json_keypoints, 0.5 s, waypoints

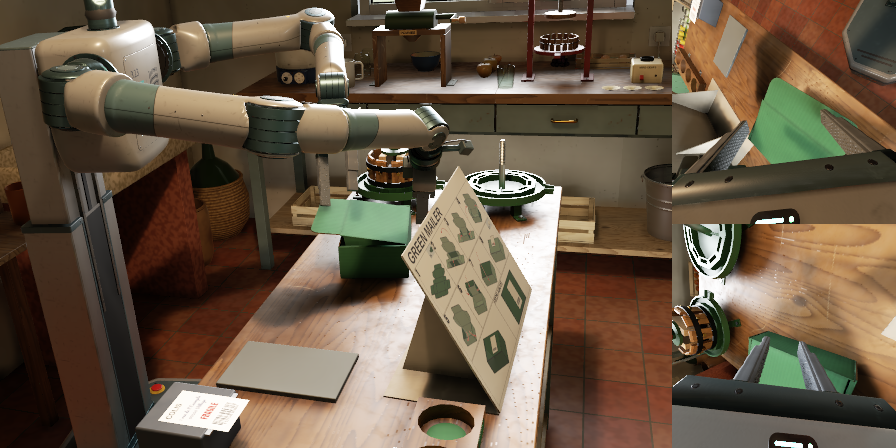R 733 1 116, -7 50 -86, 0 -87 -50, 50. L 545 1 156, 7 -57 -82, -57 65 -50, 128. Base. Camera 784 -1559 747, -15 91 -39, 99 13 -7
{"right": {"points": [741.4, -59.2, 219.5, 732.8, 31.1, 133.4, 732.5, -29.4, 98.4]}, "left": {"points": [536.0, 70.1, 254.0, 502.5, 49.2, 118.8, 586.7, -46.5, 193.3]}, "base": [0.0, 0.0, 0.000]}

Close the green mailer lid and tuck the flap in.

{"right": {"points": [726.0, -39.3, 160.8, 717.8, 50.7, 74.4, 717.5, -9.9, 39.6]}, "left": {"points": [524.4, 79.5, 167.6, 490.6, 50.0, 34.0, 575.0, -41.0, 114.6]}}
